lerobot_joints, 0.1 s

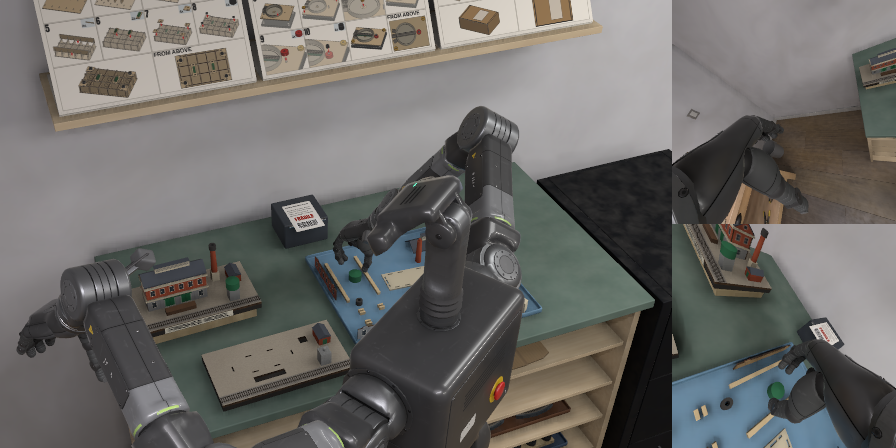R joints -49 123 -1 99 12 -6 110, 442 -459 78, 0 0 -100, 100 3 0, 46, tips 15 17 125, 23 78 125, 6 77 125, -10 40 66, -22 39 59. L joints 5 119 25 101 113 -76 22, 381 394 502, 0 0 -100, -100 0 0, 96, tips 15 12 123, 21 -106 124, 4 -106 125, -13 -107 122, -28 -104 102. Torso joints 393. Base. Camera -453 952 1454, 45 -66 -60, -82 -57 1
{"right_j1.pos": -49.1, "right_j2.pos": 123.1, "right_j3.pos": -1.5, "right_j4.pos": 99.4, "right_j5.pos": 12.1, "right_j6.pos": -6.4, "right_j7.pos": 109.9, "right_grip.pos": 48, "right_thumb_x.pos": 15.0, "right_thumb_y.pos": 16.5, "right_thumb_z.pos": 124.5, "right_index_x.pos": 23.3, "right_index_y.pos": 77.5, "right_index_z.pos": 125.3, "right_middle_x.pos": 6.5, "right_middle_y.pos": 77.1, "right_middle_z.pos": 125.2, "right_ring_x.pos": -9.8, "right_ring_y.pos": 40.2, "right_ring_z.pos": 66.1, "right_little_x.pos": -21.5, "right_little_y.pos": 38.7, "right_little_z.pos": 59.5, "left_j1.pos": 5.1, "left_j2.pos": 119.2, "left_j3.pos": 24.7, "left_j4.pos": 101.1, "left_j5.pos": 112.8, "left_j6.pos": -75.8, "left_j7.pos": 22.4, "left_grip.pos": 100, "left_thumb_x.pos": 15.0, "left_thumb_y.pos": 12.0, "left_thumb_z.pos": 123.1, "left_index_x.pos": 21.1, "left_index_y.pos": -105.6, "left_index_z.pos": 124.2, "left_middle_x.pos": 4.0, "left_middle_y.pos": -106.2, "left_middle_z.pos": 125.3, "left_ring_x.pos": -12.6, "left_ring_y.pos": -106.9, "left_ring_z.pos": 121.5, "left_little_x.pos": -28.2, "left_little_y.pos": -104.4, "left_little_z.pos": 102.2, "t1.pos": 393.1, "forward.pos": 0.0, "left.pos": 0.0, "turn_left.pos": 0.0}

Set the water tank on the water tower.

{"right_j1.pos": -54.1, "right_j2.pos": 122.6, "right_j3.pos": 1.6, "right_j4.pos": 95.0, "right_j5.pos": 14.0, "right_j6.pos": -7.4, "right_j7.pos": 111.3, "right_grip.pos": 48, "right_thumb_x.pos": 14.7, "right_thumb_y.pos": 15.8, "right_thumb_z.pos": 124.5, "right_index_x.pos": 23.2, "right_index_y.pos": 77.6, "right_index_z.pos": 125.3, "right_middle_x.pos": 6.5, "right_middle_y.pos": 77.2, "right_middle_z.pos": 125.2, "right_ring_x.pos": -9.8, "right_ring_y.pos": 40.2, "right_ring_z.pos": 65.7, "right_little_x.pos": -21.3, "right_little_y.pos": 38.7, "right_little_z.pos": 59.6, "left_j1.pos": 5.1, "left_j2.pos": 119.2, "left_j3.pos": 24.7, "left_j4.pos": 101.1, "left_j5.pos": 112.8, "left_j6.pos": -75.8, "left_j7.pos": 22.4, "left_grip.pos": 100, "left_thumb_x.pos": 15.0, "left_thumb_y.pos": 12.0, "left_thumb_z.pos": 123.1, "left_index_x.pos": 21.1, "left_index_y.pos": -105.6, "left_index_z.pos": 124.2, "left_middle_x.pos": 4.0, "left_middle_y.pos": -106.2, "left_middle_z.pos": 125.3, "left_ring_x.pos": -12.6, "left_ring_y.pos": -106.9, "left_ring_z.pos": 121.5, "left_little_x.pos": -28.2, "left_little_y.pos": -104.3, "left_little_z.pos": 102.2, "t1.pos": 393.1, "forward.pos": 0.0, "left.pos": 0.0, "turn_left.pos": 0.0}
